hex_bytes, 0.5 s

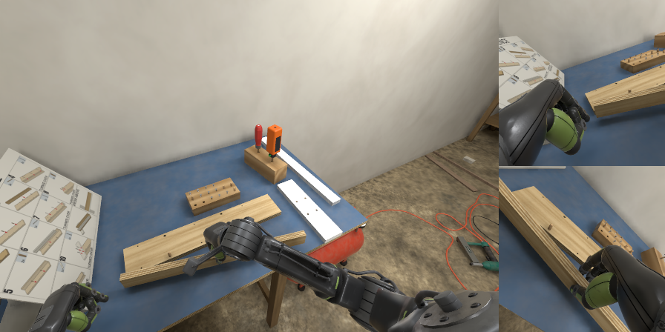R -84 586 341, 0 100 1, -55 -1 83, 9, tips 20 35 124, 20 62 125, 1 57 125, -12 53 120, -27 57 110. L -328 558 220, 26 85 46, 42 33 -85, 0, tips 21 -44 80, 18 -45 124, 6 -44 75, -10 -40 66, -22 -38 59. Base. Camera 1448, 0 63 78, 100 0 0

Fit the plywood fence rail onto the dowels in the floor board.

73ABE57607FA7ED661FFF7EF8068057FD7F47F78028208138008008008008008007FD7FA805800800800FFF800800800800800800800800800800800800800800800800800800
